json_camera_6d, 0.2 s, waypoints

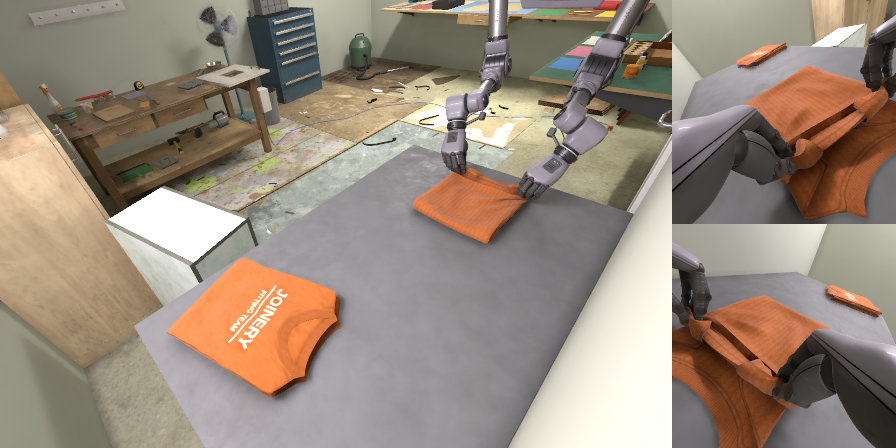R 453 -196 1182, 35 81 47, -52 59 -62, 1, tips 15 37 126, 21 53 126, 5 53 127, -11 48 122, -28 48 109. L 599 -108 1059, -6 58 81, 85 -40 35, 1, tips 15 -38 125, 21 -54 127, 5 -54 127, -11 -48 122, -28 -48 110. Base. Camera 696, -10 -76 -64
{"right": {"position": [0.453, -0.196, 1.182], "rotation": [0.778, 0.027, -0.627, -0.520, 0.587, -0.621], "gripper": 0.001, "thumb": [0.015, 0.037, 0.126], "index": [0.021, 0.053, 0.126], "middle": [0.005, 0.053, 0.127], "ring": [-0.011, 0.048, 0.122], "little": [-0.028, 0.048, 0.109]}, "left": {"position": [0.599, -0.108, 1.059], "rotation": [-0.527, -0.708, 0.470, 0.848, -0.400, 0.347], "gripper": 0.001, "thumb": [0.015, -0.038, 0.125], "index": [0.021, -0.054, 0.127], "middle": [0.005, -0.054, 0.127], "ring": [-0.011, -0.048, 0.122], "little": [-0.028, -0.048, 0.110]}, "base": [0.000, 0.000, 0.000]}

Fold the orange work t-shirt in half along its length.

{"right": {"position": [0.453, -0.196, 1.183], "rotation": [0.787, 0.010, -0.617, -0.496, 0.605, -0.623], "gripper": 0.000, "thumb": [0.022, 0.081, 0.100], "index": [0.019, 0.028, 0.114], "middle": [0.005, 0.041, 0.119], "ring": [-0.011, 0.050, 0.122], "little": [-0.029, 0.051, 0.110]}, "left": {"position": [0.599, -0.107, 1.059], "rotation": [-0.520, -0.709, 0.476, 0.853, -0.405, 0.329], "gripper": 0.000, "thumb": [0.021, -0.081, 0.101], "index": [0.019, -0.029, 0.114], "middle": [0.005, -0.040, 0.119], "ring": [-0.011, -0.050, 0.122], "little": [-0.029, -0.051, 0.110]}, "base": [0.000, 0.000, 0.000]}
